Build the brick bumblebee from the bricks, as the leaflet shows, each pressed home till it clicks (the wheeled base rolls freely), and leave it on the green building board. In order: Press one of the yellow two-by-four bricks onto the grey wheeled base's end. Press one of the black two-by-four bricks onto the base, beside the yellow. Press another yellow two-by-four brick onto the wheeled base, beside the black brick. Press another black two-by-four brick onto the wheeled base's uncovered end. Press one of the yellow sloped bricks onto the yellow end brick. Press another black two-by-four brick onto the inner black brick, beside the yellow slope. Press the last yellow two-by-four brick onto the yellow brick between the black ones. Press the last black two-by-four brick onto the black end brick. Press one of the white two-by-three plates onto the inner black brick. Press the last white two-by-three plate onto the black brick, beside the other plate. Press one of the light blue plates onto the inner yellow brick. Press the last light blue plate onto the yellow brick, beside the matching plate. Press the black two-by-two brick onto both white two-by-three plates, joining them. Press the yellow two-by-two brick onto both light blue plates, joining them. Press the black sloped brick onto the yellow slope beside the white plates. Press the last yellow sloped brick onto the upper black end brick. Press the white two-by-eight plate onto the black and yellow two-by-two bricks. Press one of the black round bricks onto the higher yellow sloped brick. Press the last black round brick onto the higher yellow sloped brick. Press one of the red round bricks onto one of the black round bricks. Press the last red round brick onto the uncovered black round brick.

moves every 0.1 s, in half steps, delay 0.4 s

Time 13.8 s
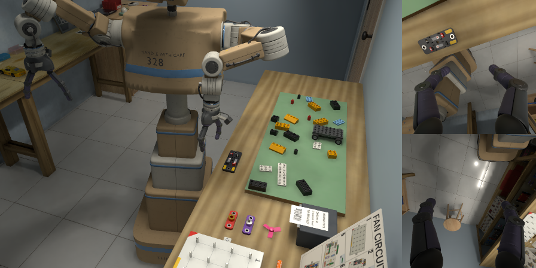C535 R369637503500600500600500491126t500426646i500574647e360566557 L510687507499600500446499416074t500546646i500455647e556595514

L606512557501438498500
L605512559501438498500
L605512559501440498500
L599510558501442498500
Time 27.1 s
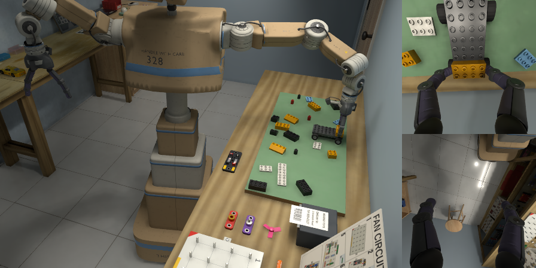C535 R367638508500600500599500489126t500426646i500574647e360566562 L650707556500600500536500593056t500536645i500464646e613612586

L498500504t500501500i500499500
Lt500503500i500497500
Lt500504500i500496500
Lt500506500i500495500
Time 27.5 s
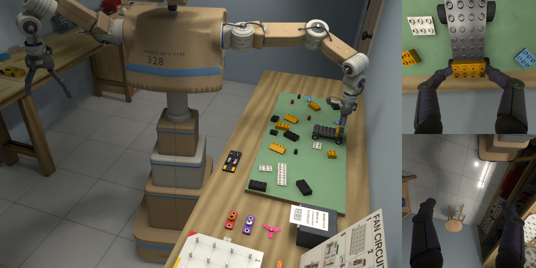C535 R368637508500600500599500489126t500426646i500574647e360566562 L651706556499600500536500593057t500537645i500463646e613612586

hold
Lt500502501
Li500499501
hold
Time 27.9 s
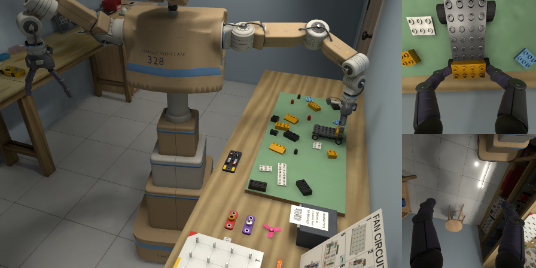C535 R368637508500600500599500489126t500426646i500574647e360566562 L651707556499600500536500593065t500541645i500460646e613612586

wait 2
L499482502
L496468498t500501500
L487454485500496500500
L473450468500492500500
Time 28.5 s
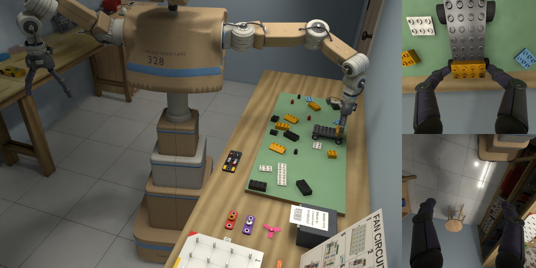C535 R368637508500600500599500489126t500426646i500574647e360566562 L651707556499600500536500593071t500544646i500456647e613612586

L451468438500486500500
L433494415500482500500
L425504403500480500500
L424506402499478502500
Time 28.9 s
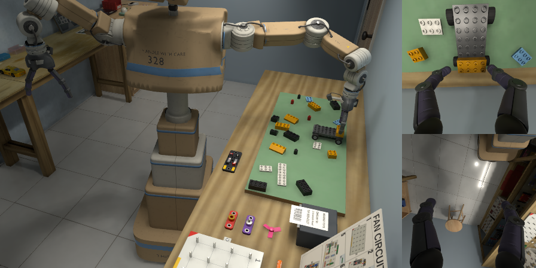C535 R368637508500600500599500489126t500426646i500574647e360566562 L649699554500600500534500594072t500545646i500456647e613610588

L425506405499478502500
L423504404500480500500
L425504405500480500500
L425504405500478500500
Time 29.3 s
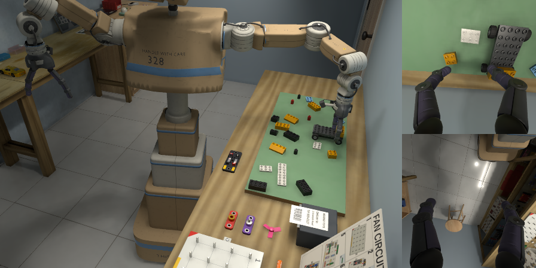C535 R368637508500600500599500489126t500426646i500574647e360566562 L635698535500600500521500598072t500545646i500456647e613611581

L424506402498478499500
L425506405498480499500e456510403
L424506406500480500500e443494398
L426502405498480499500e433486400
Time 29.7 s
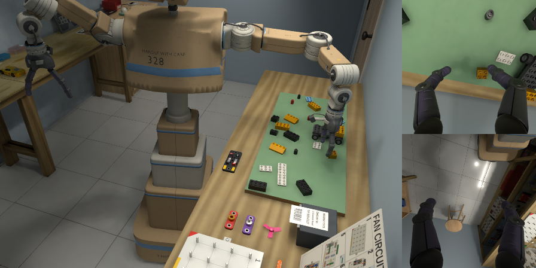C535 R368637508500600500599500489126t500426646i500574647e360566562 L619700513500600501504499600072t500545646i500456647e610616565

L432502412498482499500e424488406
L442504425498484499500e422492421
L463510455498488499500e443502446
L481514478e464508473
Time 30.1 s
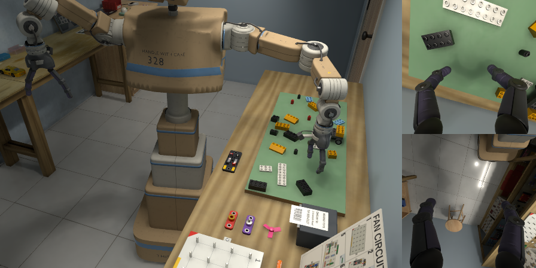C535 R368637508500600500599500489126t500426646i500574647e360566562 L602702491499600501488499599072t500545646i500456647e600618544

L494510495
hold
L498500504
hold
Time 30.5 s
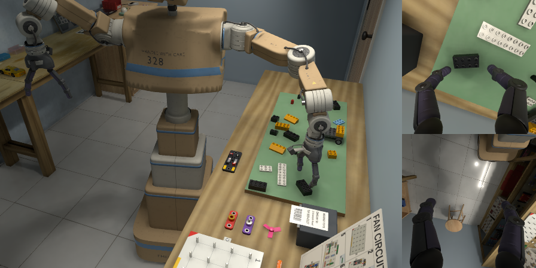C535 R367637508500600500599500489126t500426646i500574647e360566562 L592704477500600501478499597072t500545646i500456647e586616527

hold
hold
hold
hold
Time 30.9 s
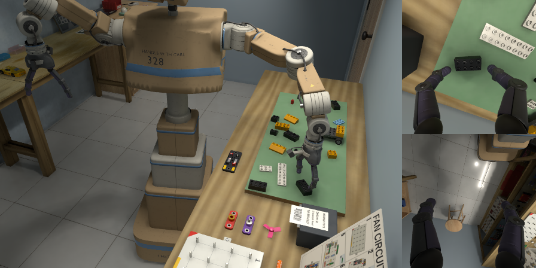C535 R368637508500600500599500489126t500426646i500574647e360566563 L592706476500600500478500598072t500545646i500456647e584617526

L498496505
L499496508
hold
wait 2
L501498503500498500500
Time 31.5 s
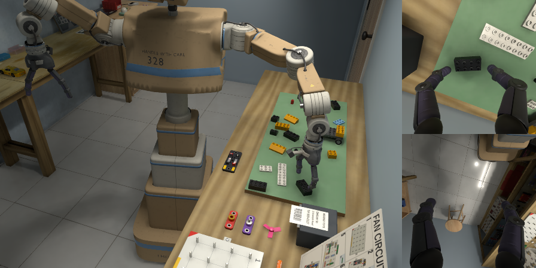C535 R368637508500600500599500489126t500426646i500574647e360566562 L592706476500600500478500598072t500545646i500456647e584617526

L505500502
L505506502
L503514503
L500522504
L498528504
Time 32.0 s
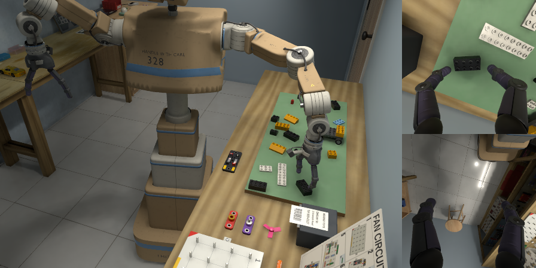C535 R368637508500600500599500489126t500426646i500574647e360566562 L592706477500600500477500597072t500545646i500456647e585617527

L498524504
L498516504
L498506504
L498500504
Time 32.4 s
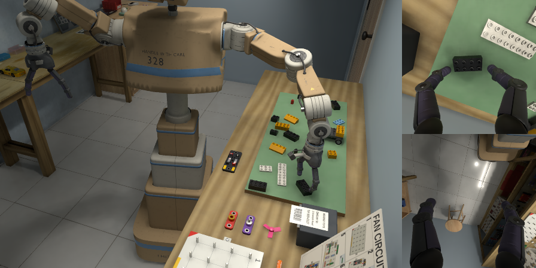C535 R368637508500600500599500489126t500426646i500574647e360566562 L593710477500600500477500597072t500545646i500456647e583619526

hold
Lt500495500i500505500
hold
Lt500495500
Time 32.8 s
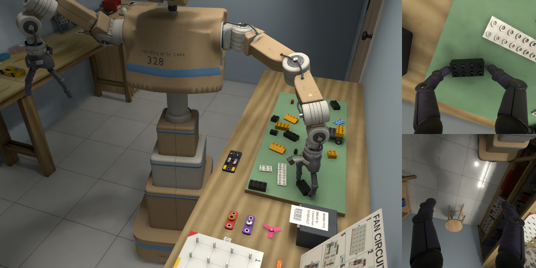C535 R368637508500600500599500489126t500426646i500574647e360566562 L593714477500600500477500597072t500545646i500456647e582622525

Lt500495500i500505500
Lt500495500i500505500
Lt500499500i500501500
Lt500488498i500519497
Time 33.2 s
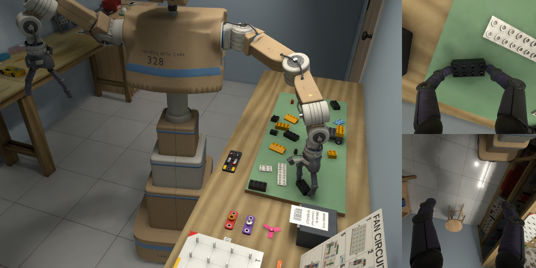C535 R368637508500600500599500489126t500426646i500574647e360566562 L593714476500600500477500597064t500541646i500460647e582622525

Lt500476494i500536489
Lt500467489i500547481
hold
Lt500466489i500547481
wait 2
R498494504 L498490504
R498482504e502486495 L498478504e487498494
R500464504e502468496 L498462504e482490492
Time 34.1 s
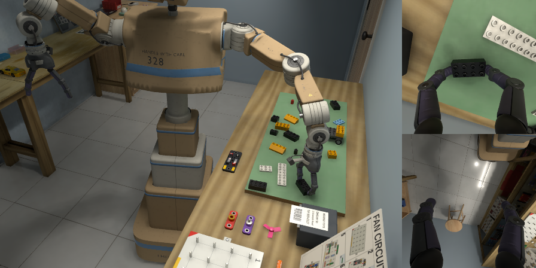C535 R368637508500600500599500489126t500426646i500574647e360566562 L593714476500600500477500597057t500536646i500463646e582622525

R500452504e504458495 L498452505e482478492
R498452504e507458494 L497450507e485474493
R498456504e507460494 L497452507e484472493
R499464502e501464494 L498462505e476474489
R499480502e497476492 L498480505e473484488
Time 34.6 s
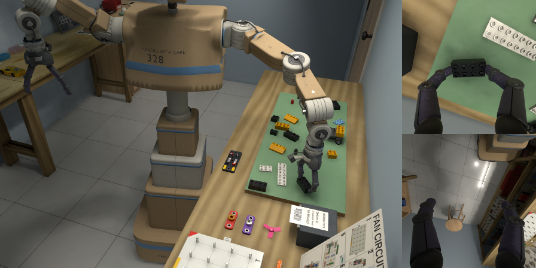C535 R368633508500600500599500488126t500426646i500574647e360562563 L593710476500600500477500597057t500536646i500463646e581620525

hold
R498500504
L498494505
hold
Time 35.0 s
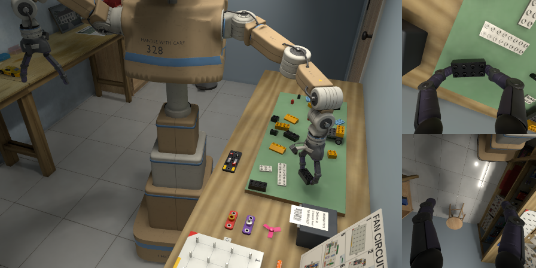C535 R368624508500600500599500488126t500426646i500574647e360553563 L593700476500600500477500597057t500536646i500463646e579614524

hold
L500490509
L507480514500502500500
L525480533500506500500
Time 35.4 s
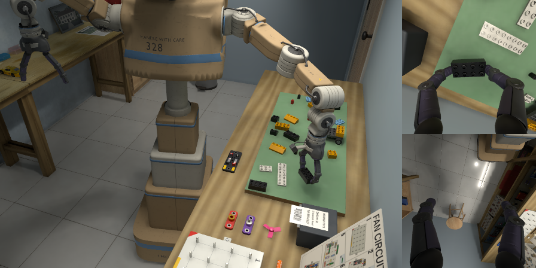C535 R367623508500600500599500489126t500426646i500574647e360552562 L593700476500600500477500597057t500536646i500463646e577613523

L544484553500512500500
L563490570500516500500
L571494580500518500500e569484571
L572496589500520500500
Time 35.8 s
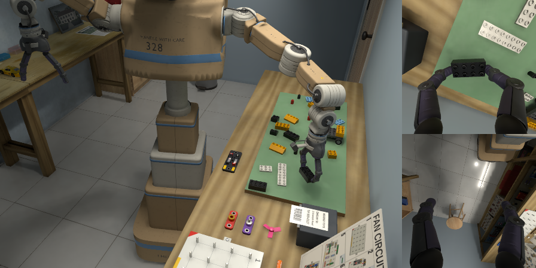C535 R367623508500600500599500489126t500426646i500574647e360552563 L594699477500600500478500597057t500536646i500463646e579613525

L571498596501520503500
L565496593499520502500
L562496596500520500500
L558496599502520501500
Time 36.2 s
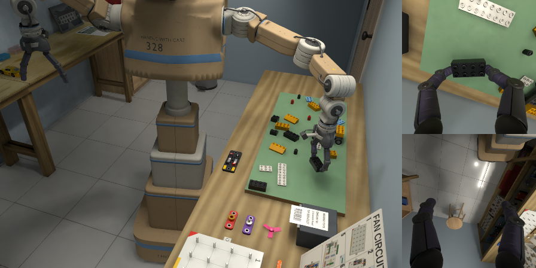C535 R368623508500600500599500489126t500426646i500574647e360552563 L607697490501600500489500599057t500536646i500463646e596611539

L553496601502518501500
L552496604500518500500
L547496605500520500500
L543496609500520500500
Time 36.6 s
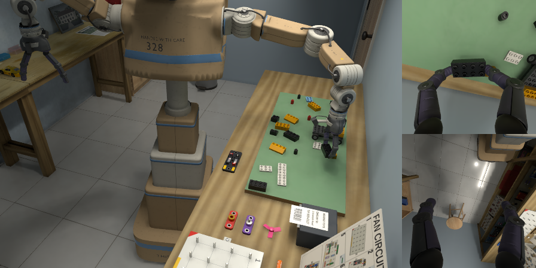C535 R368623508500600500599500488126t500426646i500574647e360552562 L623697511500600500504500600057t500536646i500463646e608607558

L538496609500520500500
L532494600499518502500
L527496591499516502500
L517500565500512500500
